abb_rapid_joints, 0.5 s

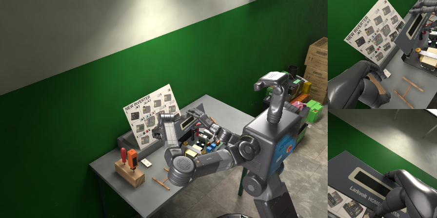R joints 9 4 -42 114 -64 -36 64, 484 21 225, 90 18 -40, 40 5 92, 96, tips 15 -1 126, 22 114 121, 3 109 125, -12 110 120, -28 113 96. L joints 126 76 -115 114 95 -68 18, 411 325 287, -14 1 -99, -93 35 14, 35, tips 15 -22 124, 23 -71 125, 6 -72 125, -11 -40 66, -21 -40 60. Torso joints 367. Base. Camera -476 1190 1375, 59 -57 -57, -70 -71 -1
T_ROB_R: MoveAbsJ [8.9,4.3,-41.9,114.0,-64.5,-35.8,63.5], vmax, fine, tool0;
T_ROB_R: g_MoveTo 96.0;
T_ROB_R: Set_thumb [15.3,-1.5,125.8];
T_ROB_R: Set_index [22.0,114.0,120.7];
T_ROB_R: Set_middle [3.4,109.1,124.6];
T_ROB_R: Set_ring [-11.5,110.4,120.1];
T_ROB_R: Set_little [-28.5,112.6,96.4];
T_ROB_L: MoveAbsJ [126.2,75.5,-114.6,114.0,95.1,-67.8,18.5], vmax, fine, tool0;
T_ROB_L: g_MoveTo 34.8;
T_ROB_L: Set_thumb [15.2,-21.8,124.1];
T_ROB_L: Set_index [23.2,-71.3,125.4];
T_ROB_L: Set_middle [5.8,-71.9,125.1];
T_ROB_L: Set_ring [-10.6,-40.4,66.1];
T_ROB_L: Set_little [-21.5,-39.6,59.6];
Set_torso [366.6];
Set_base [0.0,0.0,0.0];

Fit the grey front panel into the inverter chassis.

T_ROB_R: MoveAbsJ [8.9,4.3,-42.0,114.2,-64.3,-35.9,63.3], vmax, fine, tool0;
T_ROB_R: g_MoveTo 82.7;
T_ROB_R: Set_thumb [13.8,20.3,128.2];
T_ROB_R: Set_index [22.0,110.2,122.6];
T_ROB_R: Set_middle [3.9,97.9,125.9];
T_ROB_R: Set_ring [-10.9,105.8,121.5];
T_ROB_R: Set_little [-28.3,113.7,95.9];
T_ROB_L: MoveAbsJ [123.3,48.3,-114.0,103.8,95.4,-70.7,49.7], vmax, fine, tool0;
T_ROB_L: g_MoveTo 32.1;
T_ROB_L: Set_thumb [15.2,-22.8,124.0];
T_ROB_L: Set_index [23.6,-70.6,125.3];
T_ROB_L: Set_middle [6.3,-70.8,124.8];
T_ROB_L: Set_ring [-9.9,-40.4,65.9];
T_ROB_L: Set_little [-21.5,-38.6,59.5];
